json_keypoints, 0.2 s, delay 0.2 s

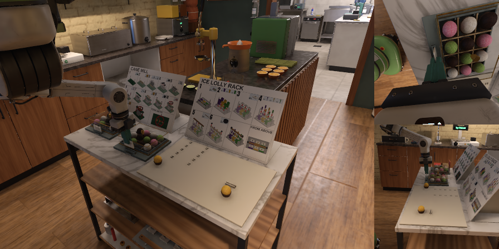R 640 329 891, 8 3 -100, 96 27 8, 2. Base. Camera 279 -555 1450, 55 69 -47, 77 -64 -4
{"arm": {"points": [630.1, 325.7, 1010.8, 629.3, 326.0, 890.3, 650.2, 331.8, 892.2]}, "base": [0.0, 0.0, 0.000]}

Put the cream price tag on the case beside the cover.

{"arm": {"points": [630.8, 317.7, 995.1, 630.2, 322.9, 874.8, 649.3, 328.3, 876.6]}, "base": [-0.1, 0.0, 0.000]}
